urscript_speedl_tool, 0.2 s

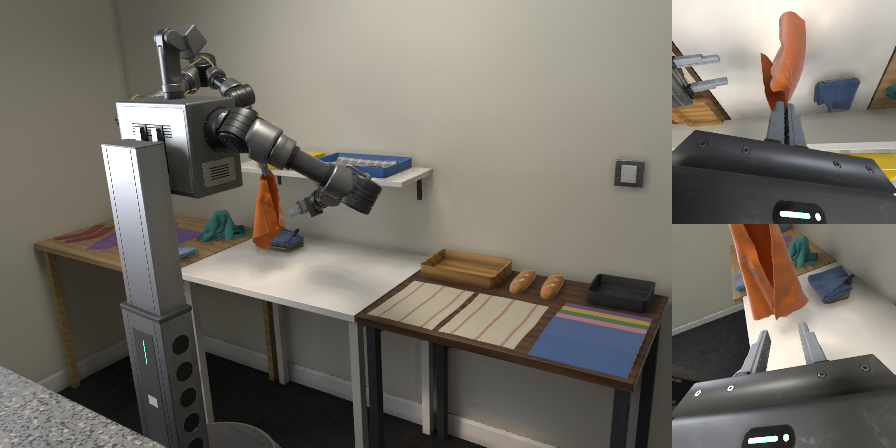R -169 575 2104, -62 46 64, 72 0 70, 40. L -286 444 2207, 22 97 13, -53 1 85, 3. Base. Camera 1645, -2 29 96, 100 6 0

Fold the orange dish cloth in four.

speedl(in_tool([-0.024, -0.007, 0.011, 0.04, 0.08, 0.01]), a=5) # right
rq_move(163) # right
speedl(in_tool([-0.003, -0.008, 0.003, 0.20, -0.05, 0.65]), a=5) # left
rq_move(245) # left
set_base([0.000, 0.000, 0.00])
